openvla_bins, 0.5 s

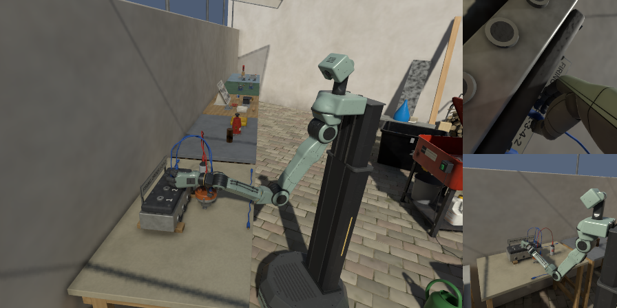R -304 108 1403, -69 -30 66, -72 19 -66, 24, tips 19 35 148, 30 78 150, 8 78 149, -13 49 79. Base. Camera 870, 4 -91 -40

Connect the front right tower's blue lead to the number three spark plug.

125 122 126 127 128 129 47 128 130 128 128 126 128 128 126 128 128 128 128 128 128 128
